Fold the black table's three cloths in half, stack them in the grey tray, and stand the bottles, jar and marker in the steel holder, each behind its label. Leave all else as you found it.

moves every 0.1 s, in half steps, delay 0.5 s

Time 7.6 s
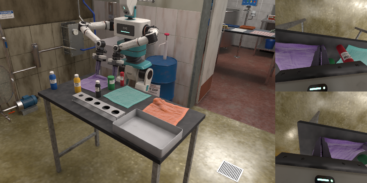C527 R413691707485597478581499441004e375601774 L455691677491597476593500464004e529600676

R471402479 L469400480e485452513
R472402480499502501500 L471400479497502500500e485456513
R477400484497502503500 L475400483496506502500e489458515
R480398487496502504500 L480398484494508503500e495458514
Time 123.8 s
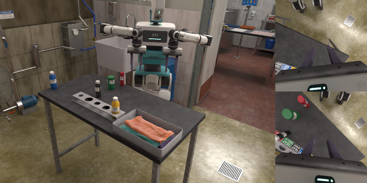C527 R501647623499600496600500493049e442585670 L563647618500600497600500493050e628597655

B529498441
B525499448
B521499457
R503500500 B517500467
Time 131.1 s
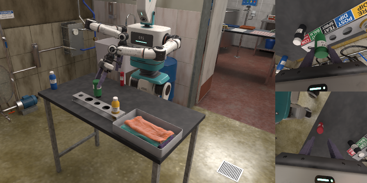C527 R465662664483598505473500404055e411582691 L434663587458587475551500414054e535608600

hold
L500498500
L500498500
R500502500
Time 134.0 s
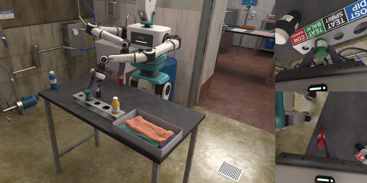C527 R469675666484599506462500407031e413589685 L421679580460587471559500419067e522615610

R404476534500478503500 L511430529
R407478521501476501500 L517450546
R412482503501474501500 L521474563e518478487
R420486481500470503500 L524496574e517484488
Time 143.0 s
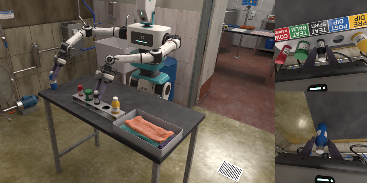C527 R339676639460586470560500420054e395601727 L437677568469587461578500438038e533613602

R515464487499498501500 L500496500
R530454476499496501500 L500490500
R548444463500494500500 L500468500
R563442452500492500500 L504448501500500500521
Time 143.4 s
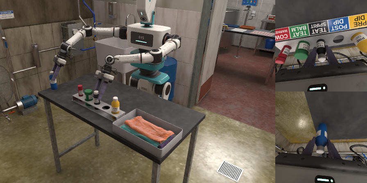C527 R339676639460586470559500420046e395601727 L437677568469587461578500438038e533613602

R571444446500492500500 L516434501
R576446445500492500500e509470467 L531428502504496498500
R577448443500490500500e511468464 L554434506506494497500e542460476
R577448443500490500500 L575446510507492495500
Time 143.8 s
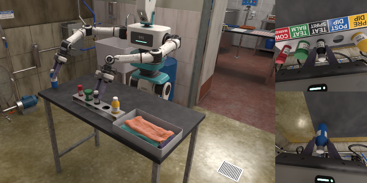C527 R343670637460587470561500421046e395599727 L437677568469587461578500438043e533613602

R576446445500492500500 L594456510511490494500
R576446445500492500500 L602462513512488492500
R576448445499490499500 L605468513512488492500
R574448443497490500500 L607472511511488494500e579482483
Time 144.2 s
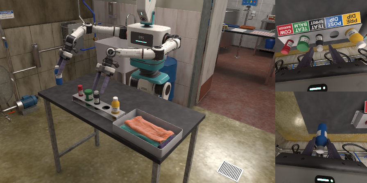C527 R356659627462587468565500424046e396593721 L439665568469587461578500438064e536606599

R574448443499490501500 L608480513511488494500
R576446445500490500500 L610488514512488492500
R577446443500492500500 L611494513512488492500
R574450443499492501500 L611498513512488492500
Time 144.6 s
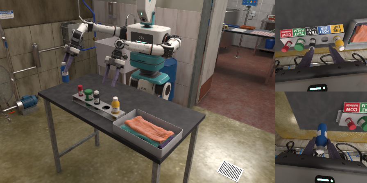C527 R375647613464587466570501429046e400587711 L460652570476591466583501444064e551600593

R577456443497490500500 L612502514514488491500
R578464442499490499500e549478447 L612502514512488492500e587500509
R580476440500490500500 L611502513512488492500e587500518
R584486439499490501500 L610502514512488492500e583504522
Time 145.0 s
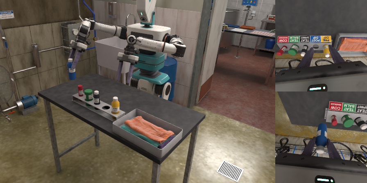C527 R391635600467587463576500435046e405582700 L483647573482594471588502452064e569598590

R585494437499492501500 L597502513511490494500e570504524
R582498437499492501500 L581502510510492495500e559500525
R581504439499490499500 L557500506507494495500e540500518
R578510442499490499500 L534500504504496496500
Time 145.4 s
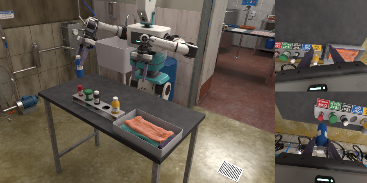C527 R408626587470587460580500440046e415577688 L508647576489597478592502460064e589599591

R569528449499492501500 L514500502
R558546455499492501500
R547568464499490501500
R536584473499490499500
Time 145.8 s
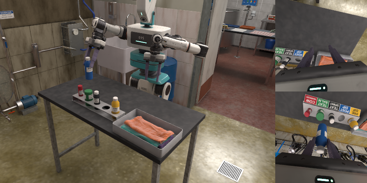C527 R425624575472587459583500445046e430576674 L527647578493599484594501466064e606599597

R532592478499490499500
R529592478500492500500
R528580482500494500500
R521562486499494501500
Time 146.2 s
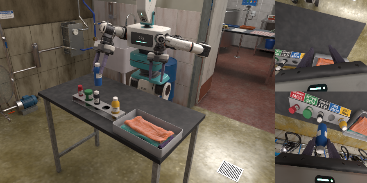C527 R443631562475587457587500451046e444582664 L534647579496599487595500469064e609599598

R511538494
R504522498
hold
hold
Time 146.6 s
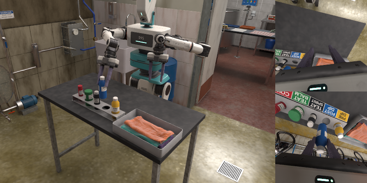C527 R450651556479587455591500458046e448593660 L533647579496599487595500469064e608599598

R500498500
hold
hold
R501502501
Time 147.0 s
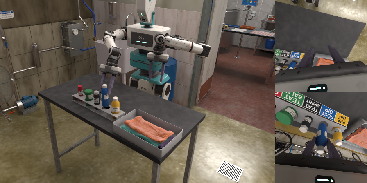C527 R453661554480586454592500460046e450598658 L533647579496599487595500469064e608599598

R503504500
R503510500
R504516501
R501526501
R500534500501500499500
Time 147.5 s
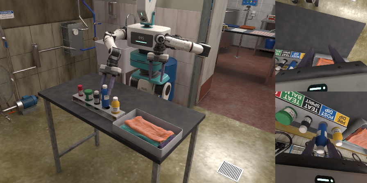C527 R453661554480586454592500460046e450599658 L533647579496599487595500469064e608599598

R500542500
R501542501
R500530500
R500516500
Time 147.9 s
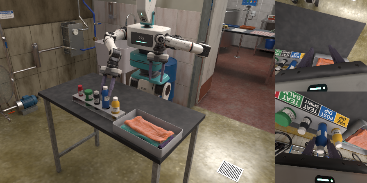C527 R454664554480586454592500460046e451600658 L534647579496599487595500469064e608599598

hold
hold
R500500500
hold
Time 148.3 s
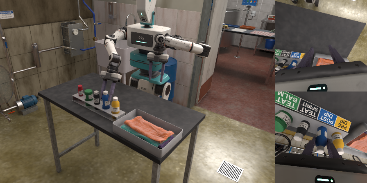C527 R454673554480587455592500460046e452605658 L534647579496599487595500469064e608599598

hold
hold
R500500500500500500516
R500496500
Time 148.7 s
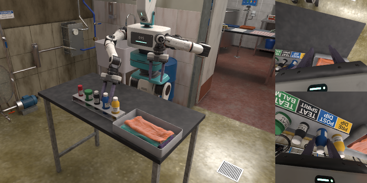C527 R454675554480587454592500460046e452606658 L534647579496599487595500469064e608599598

R500488500
R500468500
R501448501
R503426506
R506412511
R509412517
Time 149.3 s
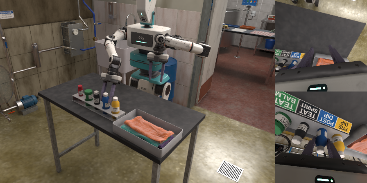C527 R454675554480587454592500460051e452606658 L534647579496599487595500469064e608599598

R514424521
R512448519
R509470514
R503486506
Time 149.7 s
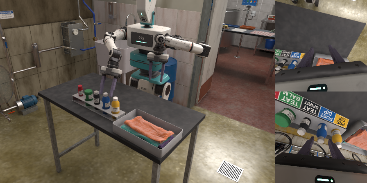C527 R454661555480587454592500460062e450600658 L534647579496599487595500469064e608599598

hold
hold
hold
hold
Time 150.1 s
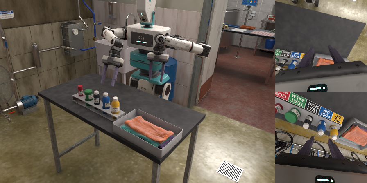C527 R457648558480587454592500460062e447590661 L534647579496599487595500469064e608599598

hold
hold
hold
hold
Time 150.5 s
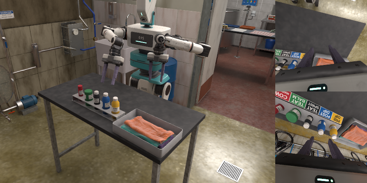C527 R457646559480587454592500460062e446588661 L534647579496599487595500469064e608599598

hold
hold
hold
hold
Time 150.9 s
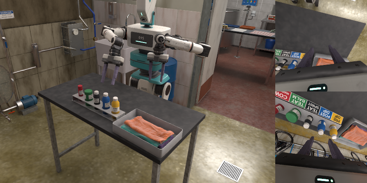C527 R457646559480587454592500460062e446589661 L534647579496599487595500469064e608599598

hold
hold
hold
hold
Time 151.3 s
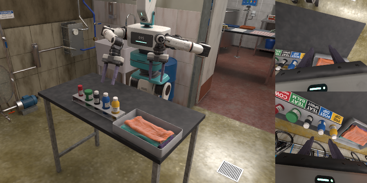C527 R457646559480587454592500460062e446589661 L534647579496599487595500469064e608599598

done
